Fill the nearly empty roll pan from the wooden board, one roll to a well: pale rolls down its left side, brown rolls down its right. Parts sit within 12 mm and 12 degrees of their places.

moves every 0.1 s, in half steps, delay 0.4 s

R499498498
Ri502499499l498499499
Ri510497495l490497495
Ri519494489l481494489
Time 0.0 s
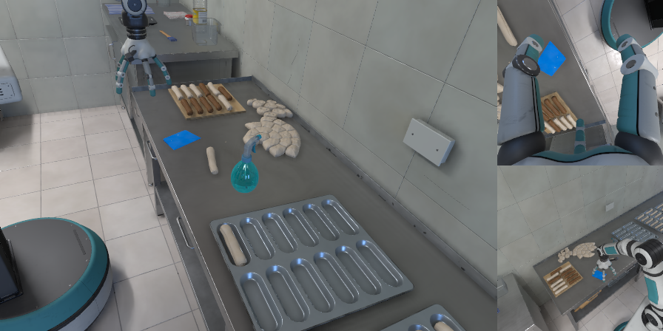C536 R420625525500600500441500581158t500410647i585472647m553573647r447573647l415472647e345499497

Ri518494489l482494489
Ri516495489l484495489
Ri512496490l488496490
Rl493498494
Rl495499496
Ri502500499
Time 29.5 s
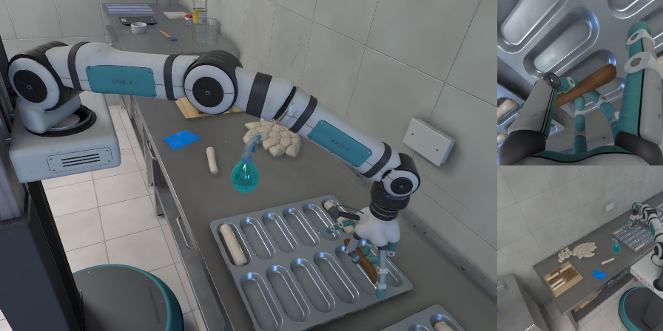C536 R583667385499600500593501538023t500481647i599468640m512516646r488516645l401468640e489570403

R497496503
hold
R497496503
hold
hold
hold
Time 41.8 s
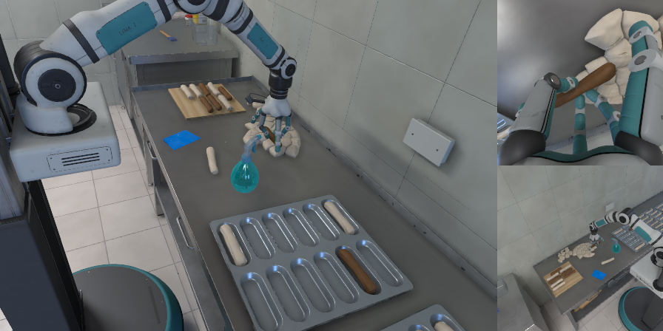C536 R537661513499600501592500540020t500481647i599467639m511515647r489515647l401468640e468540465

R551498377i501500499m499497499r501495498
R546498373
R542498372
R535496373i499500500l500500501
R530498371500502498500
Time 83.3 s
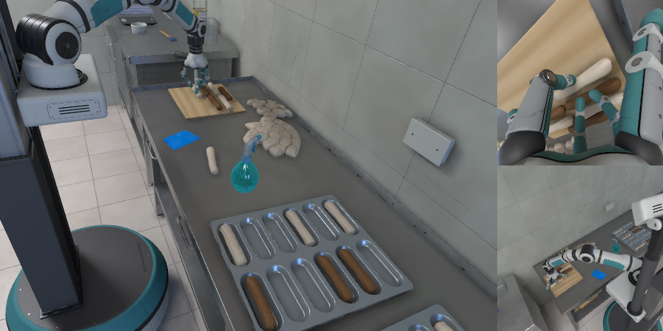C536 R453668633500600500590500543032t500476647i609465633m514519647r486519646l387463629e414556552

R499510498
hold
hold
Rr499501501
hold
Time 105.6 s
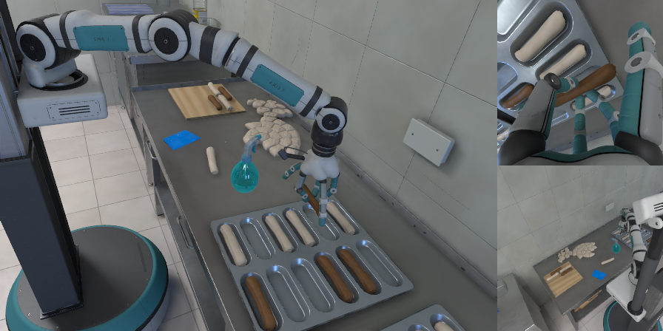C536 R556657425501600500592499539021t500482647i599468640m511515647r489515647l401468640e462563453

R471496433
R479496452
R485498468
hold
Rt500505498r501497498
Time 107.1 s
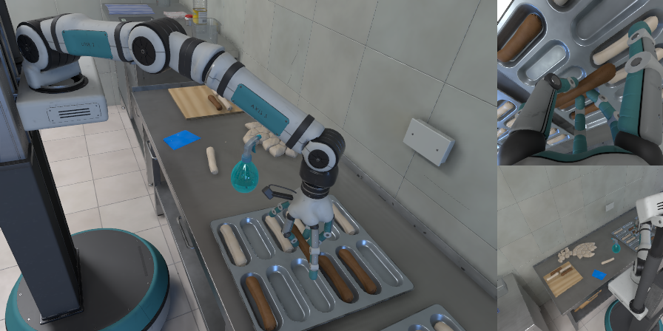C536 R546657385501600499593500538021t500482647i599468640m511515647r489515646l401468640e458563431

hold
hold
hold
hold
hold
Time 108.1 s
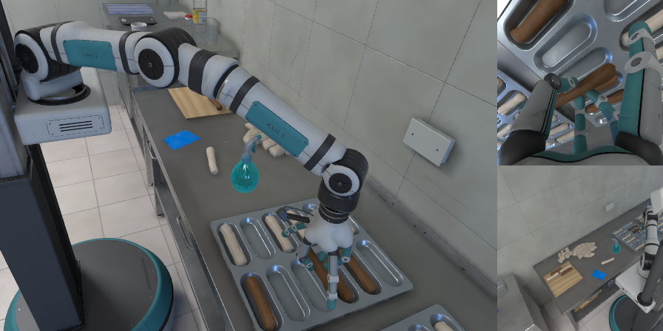C536 R552658372500600500593500538021t500482647i599468640m511515647r489515646l401468640e465563416

R499542504
R501552506
R501546506
R499542504
R500536502
R498528501
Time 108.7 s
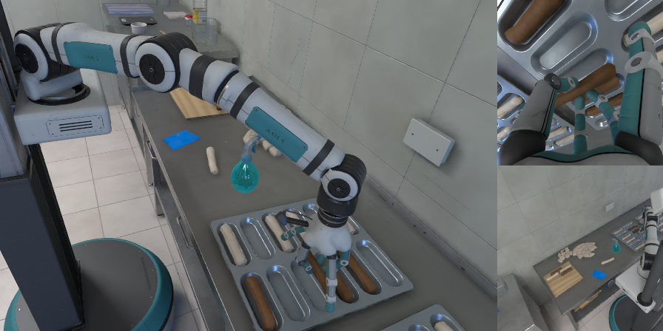C536 R552664372500600500593500538021t500482647i599468640m511515647r489515646l401468640e466569416

R498520501
R498508501
hold
hold
hold
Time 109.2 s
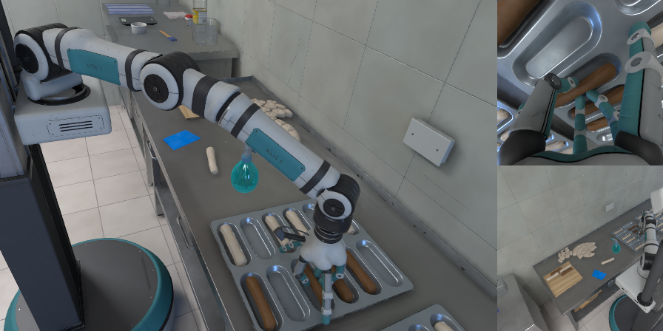C536 R553674373500600500593500538021t500482647i599468640m511515647r489515646l401468640e466576416

hold
hold
R495498503
hold
R497496503
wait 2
Rt500503498m499498499r500499499
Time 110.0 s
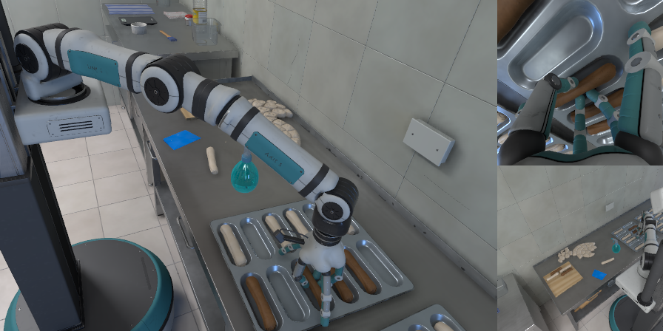C536 R552675373500600500593500538021t500482647i599468640m511515647r489515646l401468640e466576416

Rt500501500m500499500r500499500
Rt500499500m500501500r500501500
Rm501501500r500501500
Rt500499500r499501500
Rt500498500i502499498m502502500r498502500l497499498
Rt500497500i508497494r498502500l492497494
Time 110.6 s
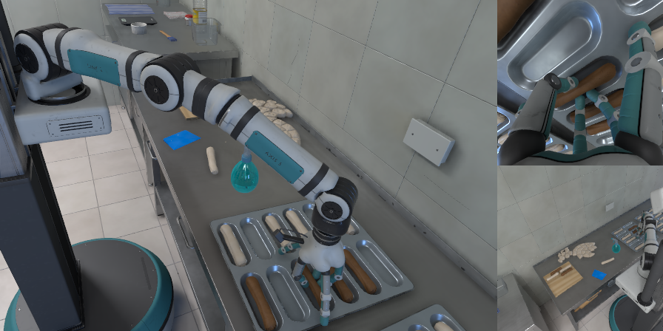C536 R552675373500600500593500538022t500481647i599468640m511515647r489515646l401468640e466576416

R498498501i510497492l490497493
Ri509497493l491497493
Ri506498495
Rm501501500
Rm501502500
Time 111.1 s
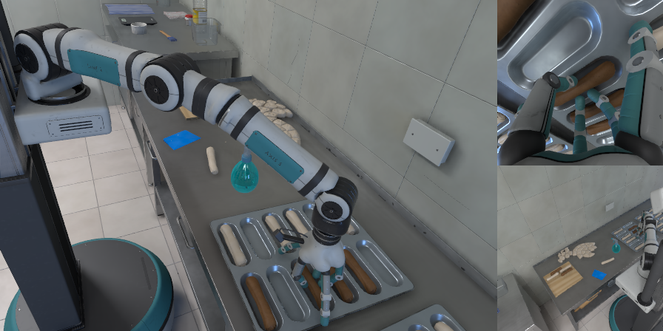C536 R552675373500600500593500538026t500479647i601467638m513517647r488517646l399467638e466576416

hold
hold
R498478501t500498499m502503500r499502500
R498460508m502504500
R503448530t500499500m501502500l499500499
R507452557i501500499m500500501l498499498
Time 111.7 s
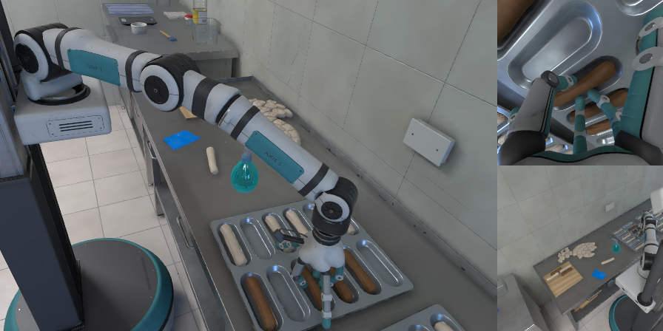C536 R552675373500600500593500538028t500477647i611464631m513518646r487518646l390464631e466576416

R513458588i502500499m499499500
R516468609
R519478622500498500500l499500499
R520484628
R521490633
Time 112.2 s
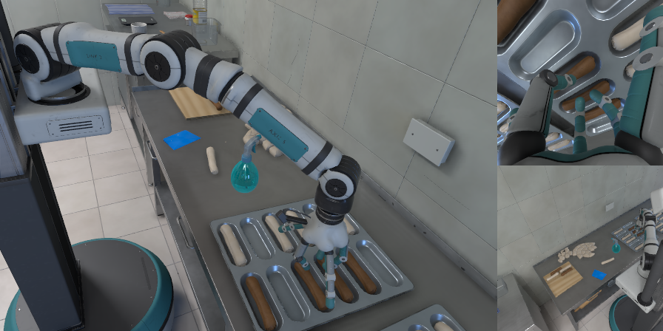C536 R554665381501600499593500538032t500476647i611464631m515520647r486519646l389464630e467566419

R521492633i500499500
R521496633
R517496632
R508498634
R498498633502498500500
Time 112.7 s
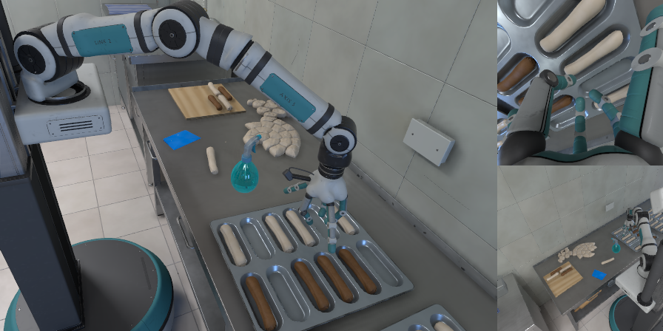C536 R560661415501600499592500538032t500476647i613464630m514520646r486519646l388464629e469554434

R486498632
R476498632
R466498630
R458498628
R451498624500498500500
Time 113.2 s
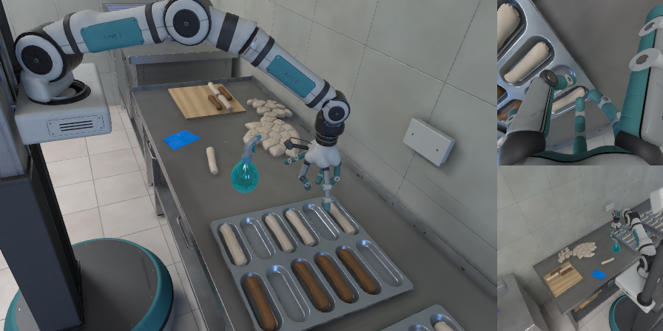C536 R562661454500600499592500539032t500476647i613463629m514520646r486519646l388464629e471552455

R447498623
R444498620
R438500619
R436498618
R434500616
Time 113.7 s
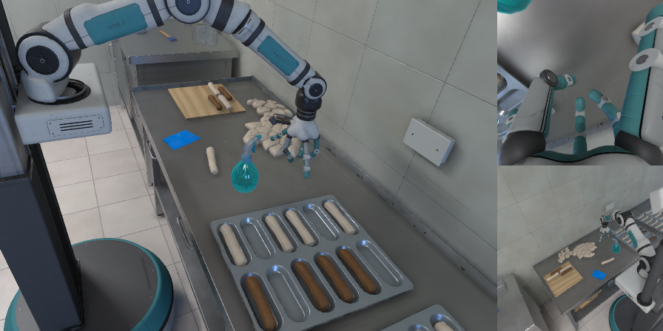C536 R553661485500600499592500540032t500476647i613463629m514520646r486519646l388464629e468545468

R434498616
R431500613502498500500
R429498612
R428498610
R426498609
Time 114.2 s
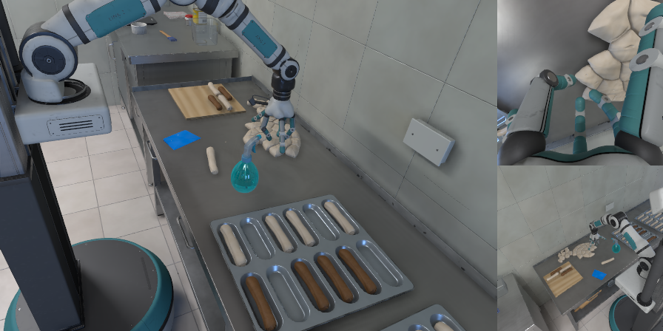C536 R536662517501600499592500540032t500476647i613463629m514520646r486519646l388464629e460539484

R424500609
R424500609
R424500607500498500500
R422498607
R422500607
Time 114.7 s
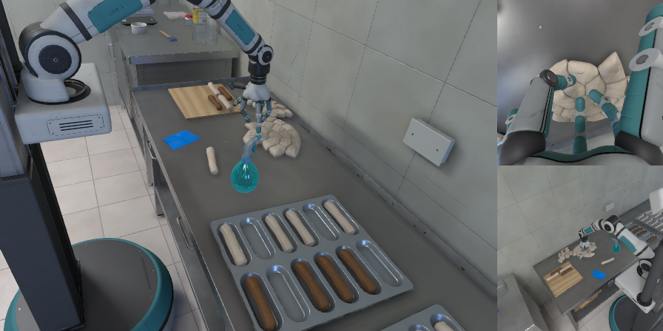C536 R515662551501600499591500541032t500476647i613463629m514520646r486519646l388464629e449538502

R422502607
R424502607
R428502600502498500500
R434506591
R444510577
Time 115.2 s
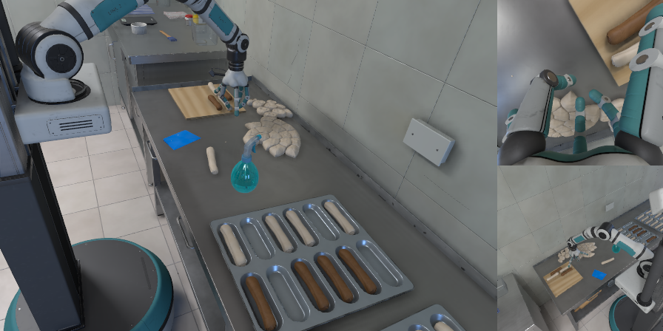C536 R495663580501600499591500541032t500476647i613463629m514520646r486519646l388464629e439543516

R455514559
R473520535
R488524516
R497516503
hold
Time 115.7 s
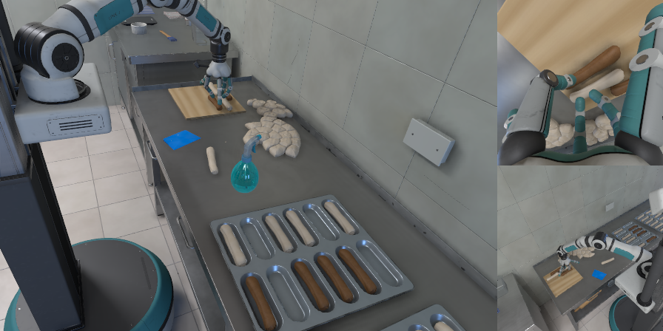C536 R478665603501600499591500542032t500476647i613463629m514520646r486519646l388464629e431553527

hold
hold
hold
R501498496
R501498494
hold
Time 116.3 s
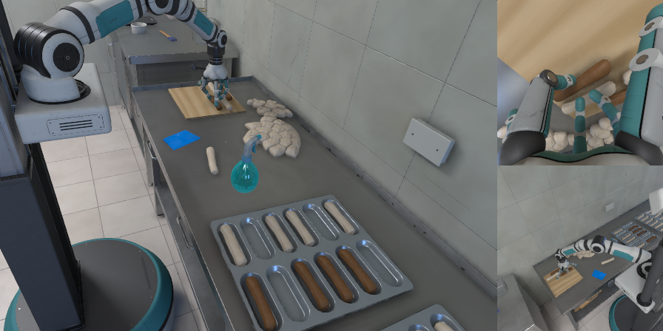C536 R477669606501600499591500542032t500476647i613463629m514520646r486519646l388464629e431557529

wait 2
R499508498
R499518496
R501524496
R500520498
hold
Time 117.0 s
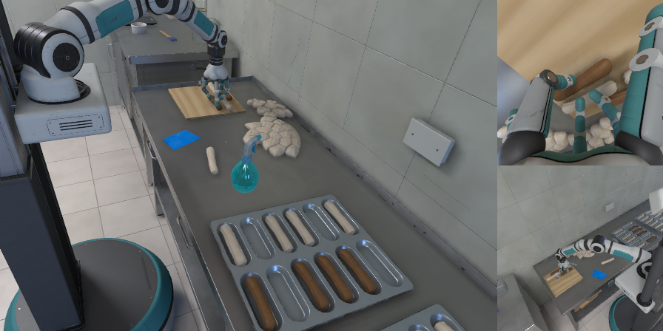C536 R477670605501600499591500542032t500476647i613463629m514520646r486519646l388464629e431557529

hold
R499498498
hold
hold
hold
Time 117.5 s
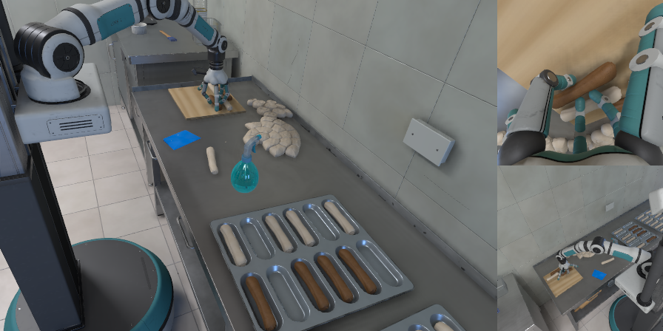C536 R477674605501600499591500542032t500476647i613463629m514520646r486519646l388464629e431560529

hold
Rt500504499m498498500r502498500
Rt500506499m498496500r502496500
Rt500505500m498496500r502496500
Rt500500501m497496500r503496500
Rt500502499m499499499r501499499l500500501
Rt500504497i497501502m498498498r502498498l502501502
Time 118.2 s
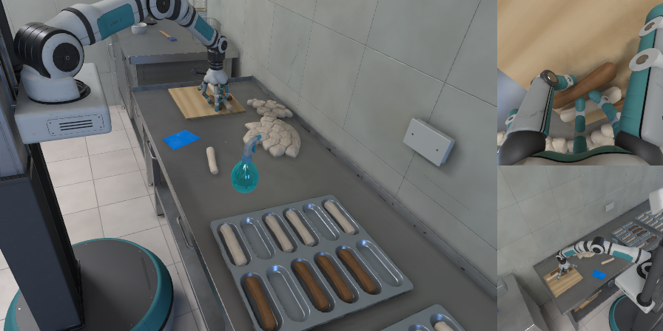C536 R477674605501600499591500542028t500479646i613463629m513518646r487518646l388464629e431561529

Ri495502504l504501504
Rt500505498i495502505m498496499r502496499l506502505
Ri498501502r502496499l506502505
Rl506502505
Ri499500500l506502505
R499488496l506502504
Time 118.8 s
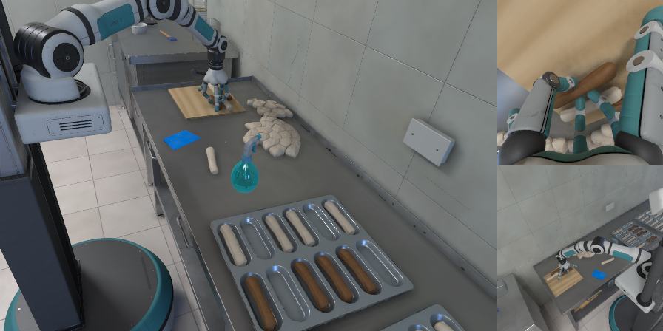C536 R477674605501600499591500542024t500481646i607465635m512517646r488517646l390464631e431561529

R499468496
R498452483i496502503
R495446460i495502504l501500501
R491454426
R488466398
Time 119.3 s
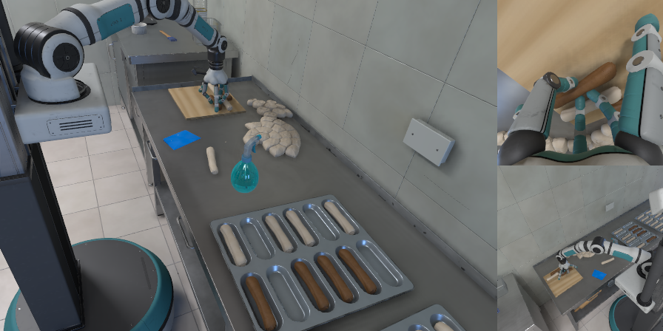C536 R477673605501600499591500542023t500481646i604466636m512516647r488516647l399467639e431558529

R487478377
R487486367
R486490363
R486492363
R486494363
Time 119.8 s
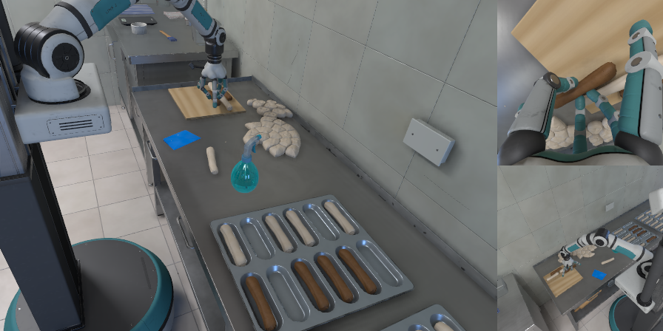C536 R476663588501600500591499542023t500481646i600467640m512516647r488516647l400468640e430535518

R484496362
R484496362498502501500
R486496365
R488498365
R490498364
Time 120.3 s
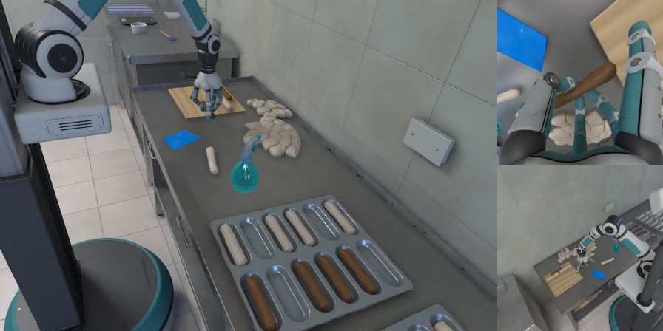C536 R473661556501600500591499542023t500481646i600468640m512516647r489516647l401468640e429520505

R493498362500502500500
R497498361
R503498363
R511498365
R517498364
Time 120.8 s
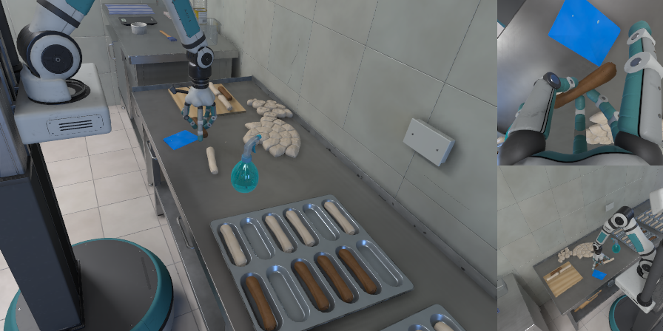C536 R469660520500600500591500541023t500481646i600468640m512516647r489516647l401468640e429509488

R525496364
R531496366498502500500
R538498369
R546498371
R554498373
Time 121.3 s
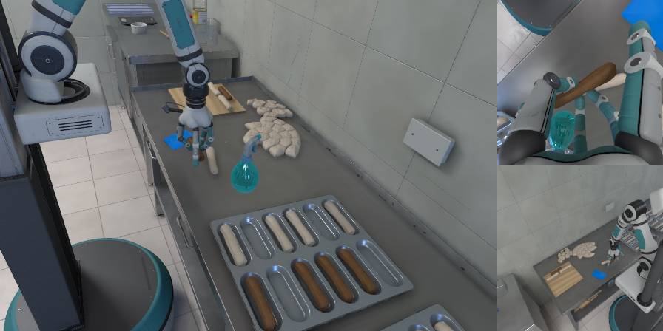C536 R471660483500600501591500541023t500481646i600468640m512516647r489516647l401468640e431505470

R560498375
R564498376
R565498376498502500500
R567496378m498497498r500496499
R572496382
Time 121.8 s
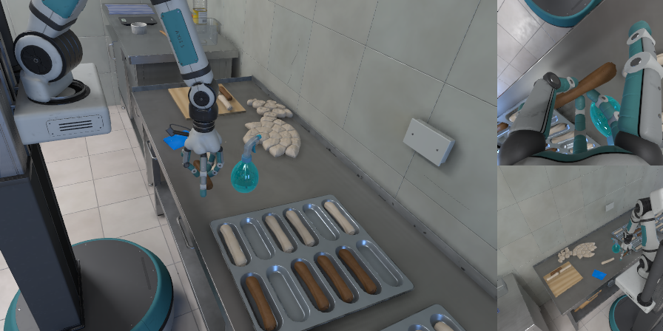C536 R483660446500600501592500540023t500481646i600468640m511516647r489516647l401468640e437507448

R576498385
R577498387
R581496390r502498498
R582498392498502500500
R582500394
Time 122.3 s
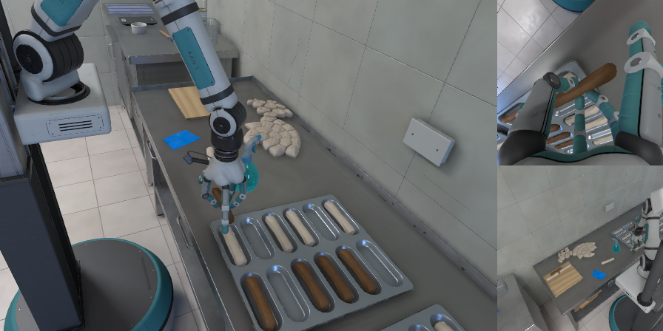C536 R501660414500600501592500539022t500481646i600468640m511516646r488515647l401468640e445516433

R578502400
R573502405
R564506417
R554510433
R538518454
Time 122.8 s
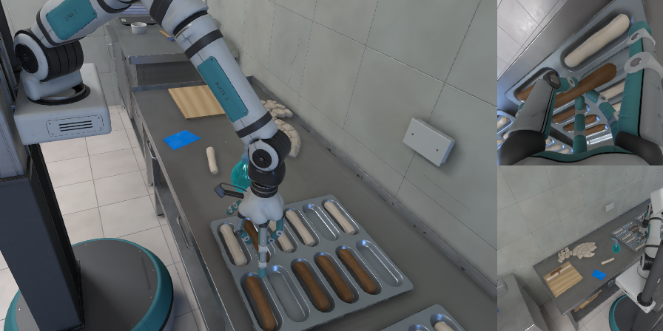C536 R520660387499600500592500538022t500481646i600468640m511516646r488515646l401468640e452530422

R518524476m500497499
R504522491499502498500
hold
R500498500499500498500
hold
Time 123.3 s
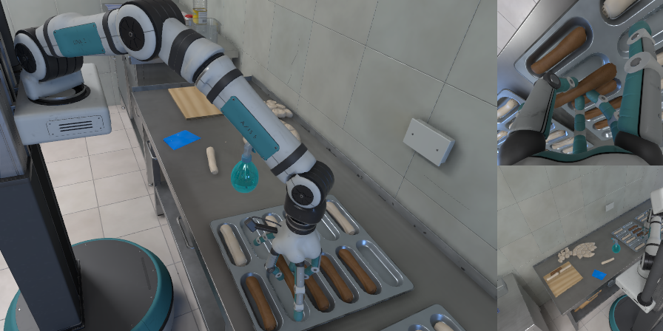C536 R536663367499600500592501538022t500481646i600468640m511516646r488515646l401468640e459551412

R498498501
R497510503
R497534505
R497544505
R497534503
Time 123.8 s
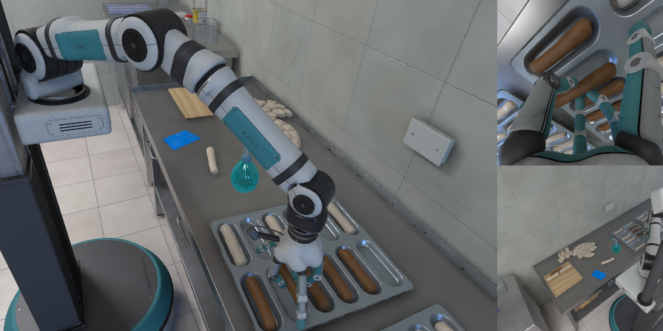C536 R537666366500600500593500538022t500481646i600468640m512515646r488516646l401468640e460554412

R498516501
R498506501
hold
hold
hold
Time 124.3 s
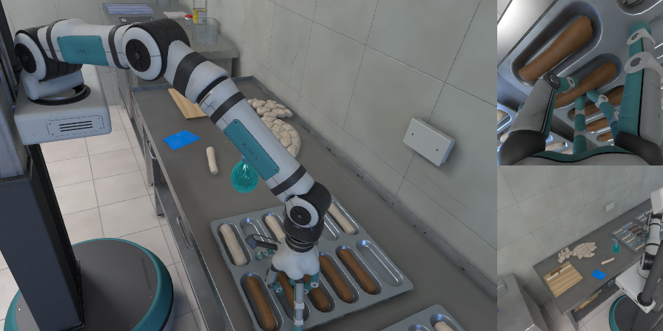C536 R537674366500600500593500538022t500481646i600468640m512515646r488516646l401468640e461559411

hold
hold
R495496503
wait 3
Rt500502499m499499499r500499500
Rt500499500m500499500r500499500
